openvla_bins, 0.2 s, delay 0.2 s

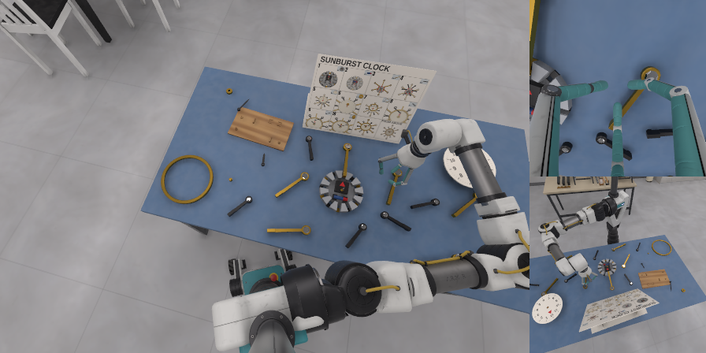R 483 -7 946, 0 38 93, 92 36 -15, 37, tips 0 -25 199, 22 13 200, -22 12 199. Base. Camera 1754, -1 -36 -93

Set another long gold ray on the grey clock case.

131 129 127 128 129 129 54 128 128 128 128 128 128 128 128 128 128 128 128
